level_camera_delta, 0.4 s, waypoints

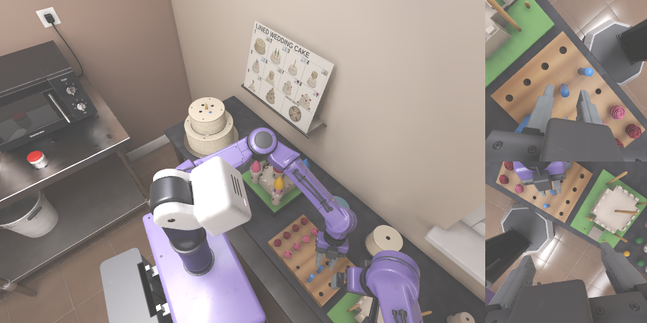R 270 721 157, 2 99 14, 98 0 -20, 94. L 267 949 285, -9 94 -33, -97 -1 24, 34. Base. Camera 1073, -1 79 61, 100 2 0

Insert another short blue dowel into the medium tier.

R500500500 L501527501500500499500 B500500500
